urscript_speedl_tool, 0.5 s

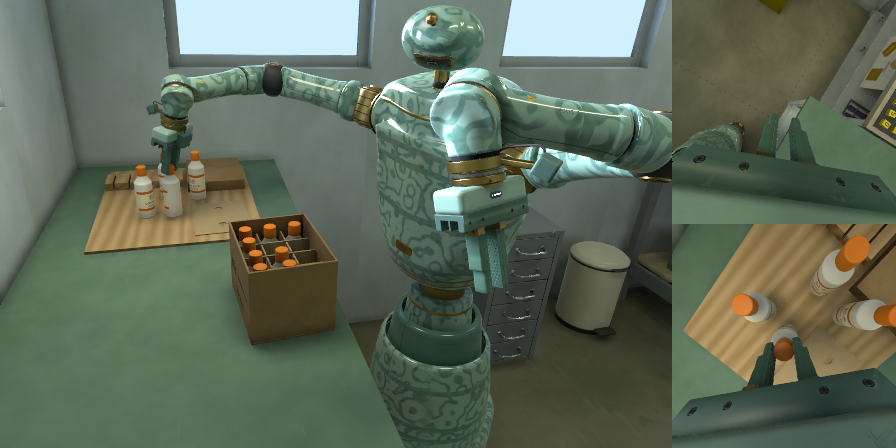R -431 468 1305, -22 97 8, 35 0 94, 25. L 202 323 536, 20 94 -29, -84 1 -54, 16. Base. Camera 617, 2 43 90, 100 -4 0

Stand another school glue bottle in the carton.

speedl(in_tool([-0.029, -0.024, -0.112, 0.01, 0.00, -0.05]), a=5) # right
rq_move(255) # right
speedl(in_tool([0.000, 0.000, 0.000, 0.00, 0.00, 0.00]), a=5) # left
rq_move(218) # left
set_base([0.000, 0.000, 0.000])
